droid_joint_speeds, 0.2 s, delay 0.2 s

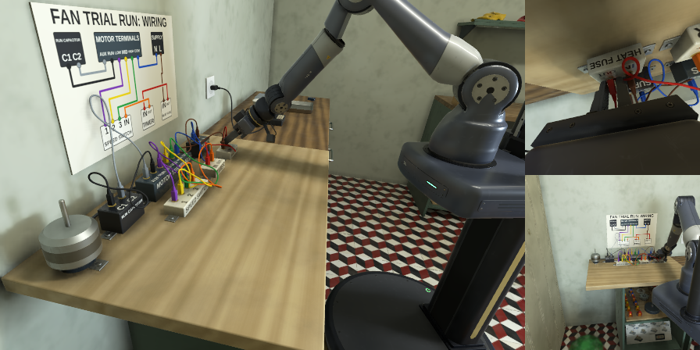R joints 29 65 77 132 12 -141, 651 -294 42, 69 -22 -69, 30 95 0, 17. Torso joints 542. Base. Camera 649 649 388, -12 -89 -44, -99 10 6

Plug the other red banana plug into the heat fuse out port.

[0.00, 0.03, -0.08, -0.21, -0.03, 0.22, 0.85, 0.000, 0.000, 0.000, 0.00]
